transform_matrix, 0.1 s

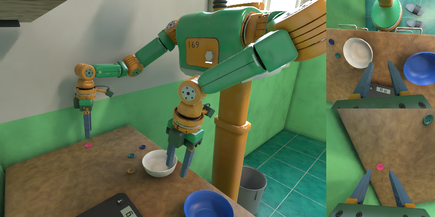R 450 -268 68, 12 -5 -99, 38 92 0, 47. L 334 110 76, 5 -20 -98, -16 97 -21, 38. Camera 600 415 415, -55 -74 -38, -79 61 -3
right matrix: -0.916 0.384 0.115 0.450 0.381 0.923 -0.050 -0.268 -0.126 -0.002 -0.992 0.068; gripper: 0.047
left matrix: -0.986 -0.159 0.047 0.334 -0.166 0.965 -0.202 0.110 -0.013 -0.207 -0.978 0.076; gripper: 0.038

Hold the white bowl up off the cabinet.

right matrix: -0.874 0.471 0.118 0.455 0.467 0.882 -0.061 -0.270 -0.133 0.001 -0.991 0.043
left matrix: -0.986 -0.161 0.037 0.317 -0.166 0.965 -0.201 0.082 -0.004 -0.205 -0.979 0.064
